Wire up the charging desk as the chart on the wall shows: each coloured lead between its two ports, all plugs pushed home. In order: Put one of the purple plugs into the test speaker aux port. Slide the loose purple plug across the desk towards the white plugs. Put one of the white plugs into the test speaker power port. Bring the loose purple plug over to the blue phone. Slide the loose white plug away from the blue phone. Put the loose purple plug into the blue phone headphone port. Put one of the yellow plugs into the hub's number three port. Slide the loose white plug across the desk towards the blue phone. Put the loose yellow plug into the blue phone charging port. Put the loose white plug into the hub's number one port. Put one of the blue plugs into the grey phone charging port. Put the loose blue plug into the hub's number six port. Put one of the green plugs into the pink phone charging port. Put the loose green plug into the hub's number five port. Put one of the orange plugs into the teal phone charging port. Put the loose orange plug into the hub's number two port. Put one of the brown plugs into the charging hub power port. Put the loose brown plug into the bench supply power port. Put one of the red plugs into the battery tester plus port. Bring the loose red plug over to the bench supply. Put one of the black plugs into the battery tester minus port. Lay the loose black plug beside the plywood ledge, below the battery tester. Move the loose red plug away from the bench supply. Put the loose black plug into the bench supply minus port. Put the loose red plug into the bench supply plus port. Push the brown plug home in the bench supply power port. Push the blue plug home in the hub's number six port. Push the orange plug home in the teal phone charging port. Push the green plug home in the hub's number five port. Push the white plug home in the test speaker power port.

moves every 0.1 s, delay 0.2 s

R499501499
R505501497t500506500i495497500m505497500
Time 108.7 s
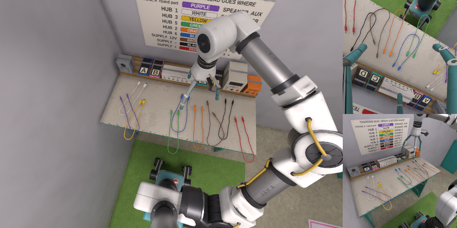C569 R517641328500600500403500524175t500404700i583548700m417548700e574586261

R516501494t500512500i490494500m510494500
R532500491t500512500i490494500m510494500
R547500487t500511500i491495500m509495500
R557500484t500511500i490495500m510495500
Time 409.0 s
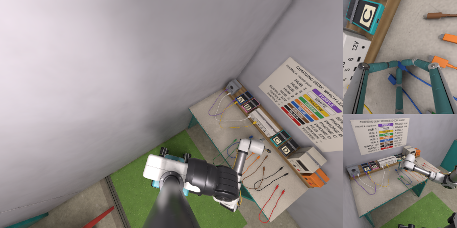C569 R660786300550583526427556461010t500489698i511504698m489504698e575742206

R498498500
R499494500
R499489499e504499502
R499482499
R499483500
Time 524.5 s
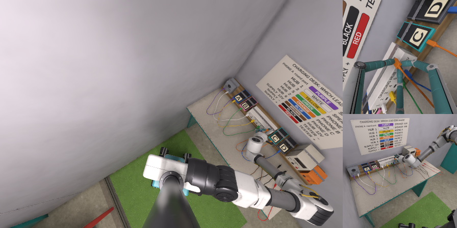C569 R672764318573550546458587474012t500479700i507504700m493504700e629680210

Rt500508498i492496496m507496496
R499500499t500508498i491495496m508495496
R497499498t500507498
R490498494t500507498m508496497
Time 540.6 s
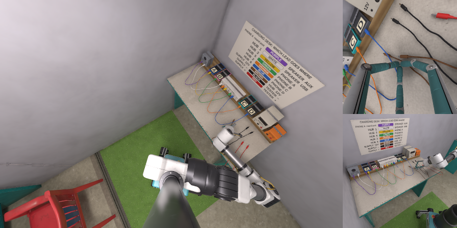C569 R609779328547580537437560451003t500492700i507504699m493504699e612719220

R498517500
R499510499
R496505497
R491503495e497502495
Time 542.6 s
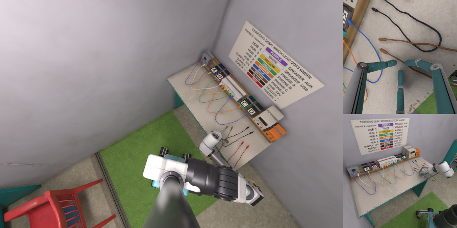C569 R590780317551578536437562454029t500483700i518515701m482513701e603727216

R501472495504498495500i496494499m503497499
R500485497i497497500
hold
R499499499500500499500
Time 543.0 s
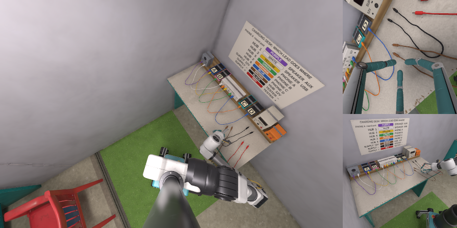C569 R591767316555572542443569456023t500483700i516510699m484509700e606724215

R499500500
hold
R500501501
R505506505501498499500
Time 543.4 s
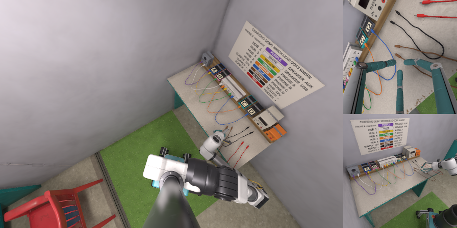C569 R591766316555572542443570456022t500483700i515509700m485509700e606724215

R511513510502496497500
R520521518504493495500
R527528524505491494500
R530532528505492495500
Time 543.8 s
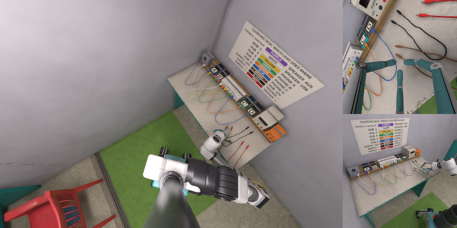C569 R594768318555570545446571455022t500483700i515509700m485509700e608722214

R529534527504494496500
R521532520
R512529512
R504522505
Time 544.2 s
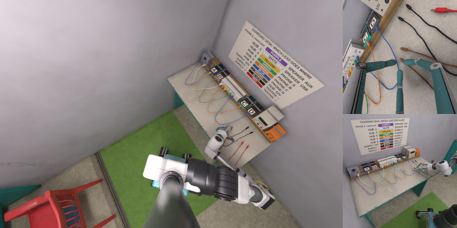C569 R603778328556565552454576455022t500483700i515509700m485509700e610719215

R501514501t500504500i497498500m502498500
R499508500t500506500i495497500m504497500
Rt500506500m504498500
R499504499t500504500i496499500m505499500
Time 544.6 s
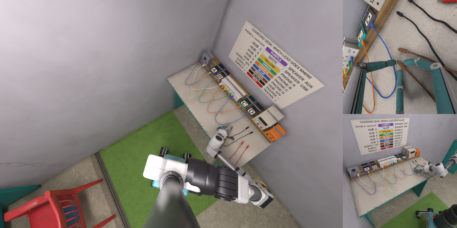C569 R605785330555564553454577455018t500485700i513507700m486507699e609720216

R499504499t500503499i497500499m503500499
Rt500503499i495499499m504500499
Rt500500499i498501500m503501500
R499501500t500503499i496500499m504501499
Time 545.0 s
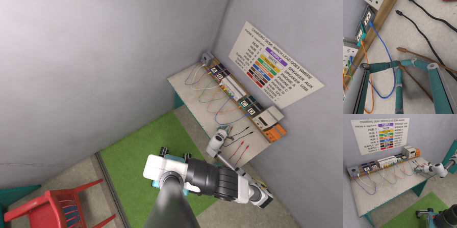C569 R605786330555564554455577455008t500491699i510504699m489504699e609721216

R499499500m505501499
R499495500i495500499
R499491499m504500499
R499485500t500501500m504498499
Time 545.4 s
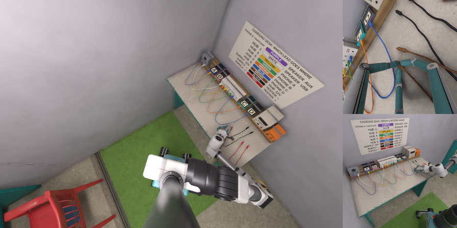C569 R605785330555564553454577455007t500492699i510504699m490504699e609721216

R499482500t500501500m504499499
R499485500
hold
hold
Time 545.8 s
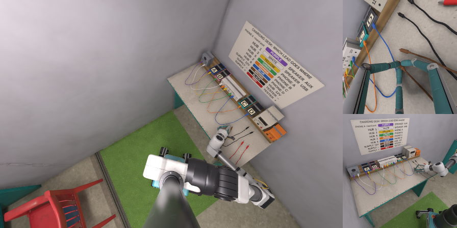C569 R605781330555564553454577455006t500493699i510504699m489504699e611719216

hold
hold
R498489500
R499477500500499500500
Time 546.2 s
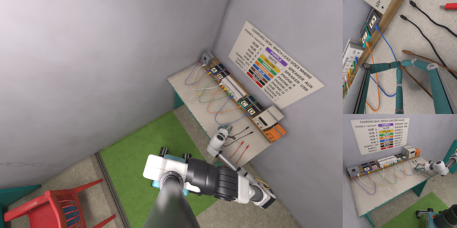C569 R605779330555564553454577455006t500493699i510504699m489504699e611719216

R501461505499497501500
R505454512497493502500
R511458528495490503500
R516469542494487503500
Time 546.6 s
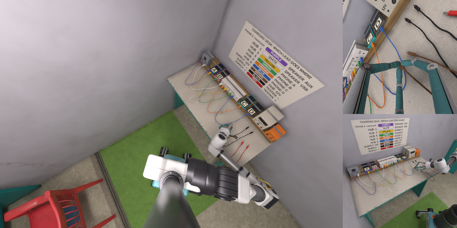C569 R606769331553565554455576453006t500494699i510504699m489504699e615714217

R519479554494486504500e518480528
R521486558494485504500
R522488560494485504500
R522489560494485504500
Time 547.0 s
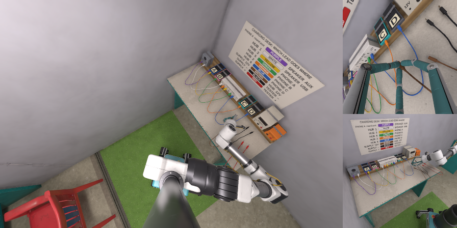C569 R611761347542571557460570441006t500494699i509504699m489505699e621707226

R522489561494485504500
R522490560494485504500
R524490559494485504500
R528491557494486504500e499493545
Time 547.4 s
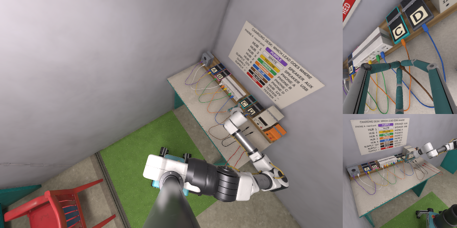C569 R618758367529577557468564430006t500494699i509504699m489505699e623705239

R534494550494486504500e499491542
R537497540495487504500
R528499525
R515499511499495501500
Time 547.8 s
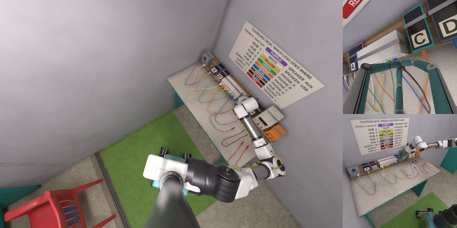C569 R628757385516582554478557421006t500494699i509504699m489505699e623702254

hold
hold
hold
hold
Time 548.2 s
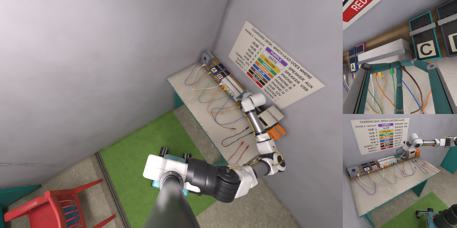C569 R631756388512583554480556419006t500494699i509504699m489505699e622701257

hold
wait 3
R500504497498499500500
R502507496496498501500
R503510497495498501500
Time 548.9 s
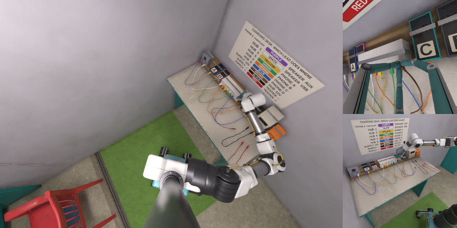C569 R631757388513583554481555419006t500494699i509504699m489505699e622701257

R503509498496498501500i497500499m503499499
Ri499500500m501500500
R500503499498499500500t500499500i501500500m499500500
Rt500498500i502501500m498501500
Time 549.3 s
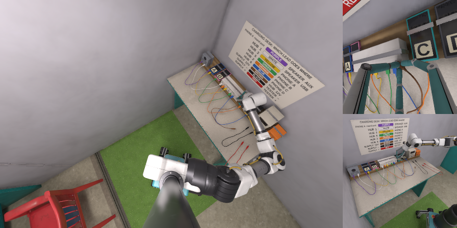C569 R633759387510586550482551416005t500494699i508504699m490504699e622701258

Rt500498500i503502500m498502500
R499502499t500498500m498502500
Rt500498500
R498502498
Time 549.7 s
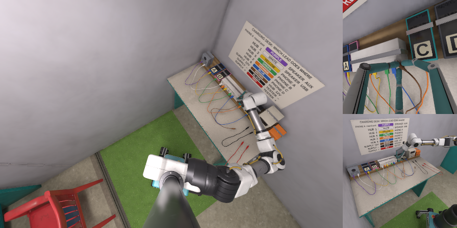C569 R633760387510586549482550415010t500491698i511505699m487505699e622700259

R497503497501501500500
R497505497507501498500
R498507496513501497500
R498508495518501496500m502499500
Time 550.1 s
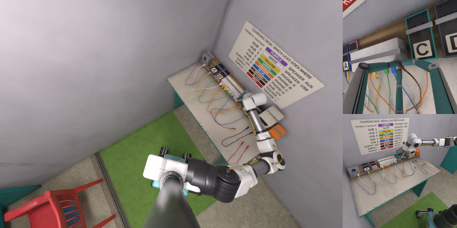C569 R632760386511585551482552417013t500489698i512506699m487506699e623701257

R498508495520500495500
R497508496521500495500
R497508497522500495500t500502500
R496508497522500495500
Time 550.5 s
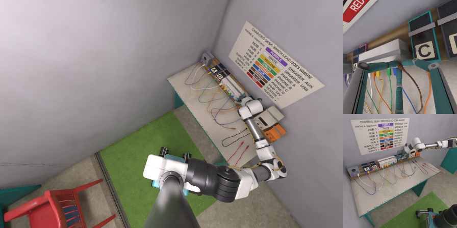C569 R633761386515572568485569430013t500489699i512506699m487505699e623705246

R497508497521500496500m502500500
R497507497515500497500t500502500
Rm501500500
Rt500503500
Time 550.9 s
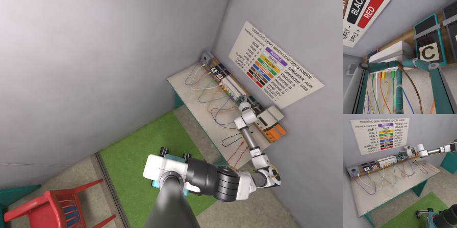C569 R632762387518554582488584447012t500488699i512506699m489505699e617714237

Rt500504499
Rt500504499
Rt500504499
R499503499503500499500t500501500i496499500m505499500
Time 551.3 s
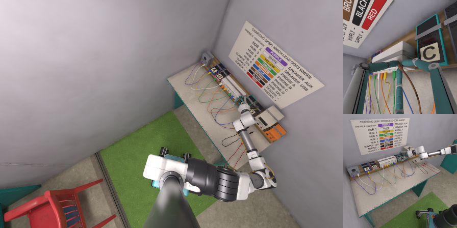C569 R632762387519552584488586450012t500489699i512506699m489505699e616716236

R498504499508500498500
R498505498513500497500t500501500i496499500m500501500
R498505497516500496500i499500500m502500499
R498505496517501496500t500507498i493496498m508495497
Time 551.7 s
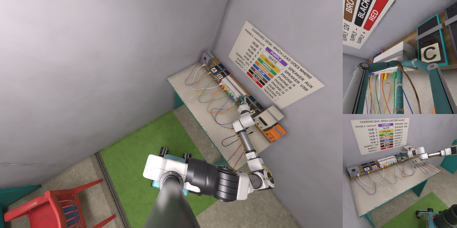C569 R632762387519545587490589456010t500488700i509505700m490505700e612721234

R498505496517501496500t500511496i487492495m515491494
R498505496514501496500t500514494i482489492m518489492
R498504497509500497500
R495501496504503498500
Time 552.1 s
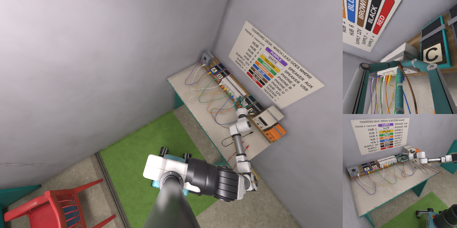C569 R632762387521528594493596473006t500490699i509504699m492504699e595735231

R490499493502507499500i482491492
R484497491501513500500t500508498i488494495m511494496
R480497490501518500500e431533509
R477498491500521500500e414534519
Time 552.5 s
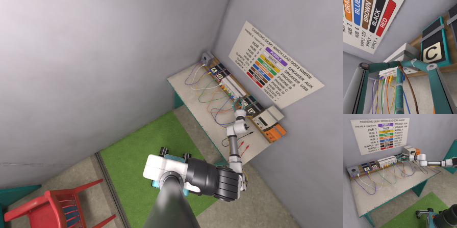C569 R630762385527524593493597477006t500490698i508504699m492504699e585742230

R476501493500523500500t500509497i487493495m513493495e402530529
R478504496500524500500t500511496i485492493m515492493e396520541
R479507501500524499500t500512496i484491493m516491493e392509553
R482511505500524499500t500512495i483490492m517490492e397496561
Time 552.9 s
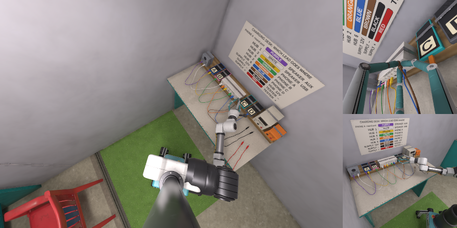C569 R625761382549524584487597479006t500490699i508504699m492504699e555752238

R483515510500523500500e417488560
R485519512500523500500i483491492e449485550
R487521512500522500500t500512496e482489538
R491519509500520499500t500508498i488494495m512494496e503494526
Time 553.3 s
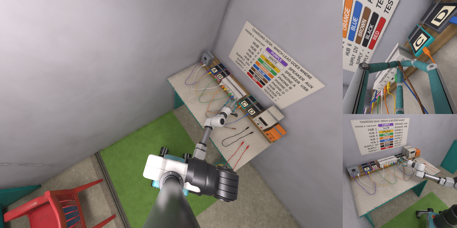C569 R622766383569525568482597483006t500490698i508504699m492504699e527750256

R495518506501515499500e511497518
R497515503501510499500
R498510501
hold
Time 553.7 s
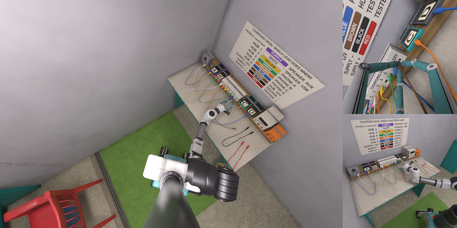C569 R621772384581524553480597487006t500490699i508505699m491504700e528749263

Rt500509497m513493495
hold
hold
R504501502498497502500
R508501504497494504500e502499503
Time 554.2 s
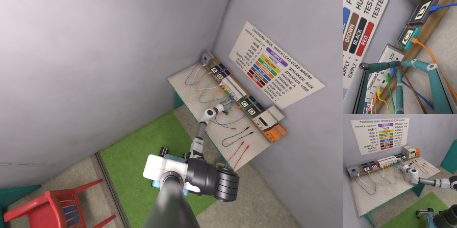C569 R621773384582524552479597487006t500490699i508505699m491504700e529749263

R510500506497494504500e507500503
R509500505498495503500e510500502
hold
hold
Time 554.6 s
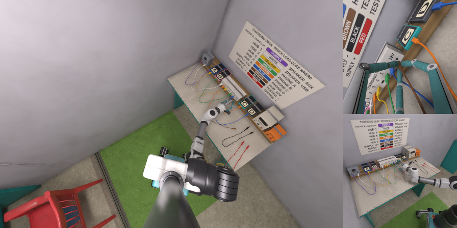C569 R623774386578529555477596483006t500490699i508505699m491505700e531749264

hold
hold
hold
hold
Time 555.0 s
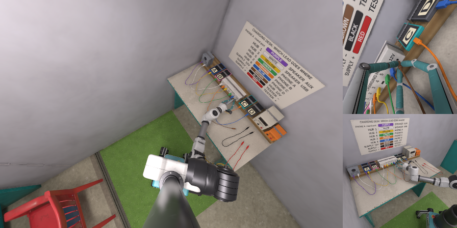C569 R624774387577530556476595482006t500490699i508505699m491505700e531749264

R500500500
R500501501
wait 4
R500499499t500511496i486492494m516491493
R501498500t500512496i485491494
R502498500
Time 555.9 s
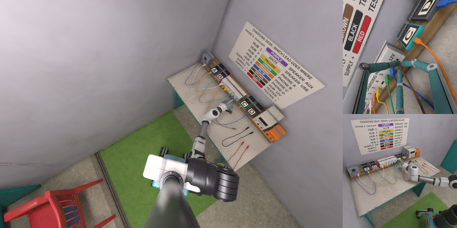C569 R624774387577530556476595482006t500490699i508505699m492505700e532749264

R502499501
R502500501
R502500501t500512495i483491492m517490492
R503499502t500514495i481489492m520488491
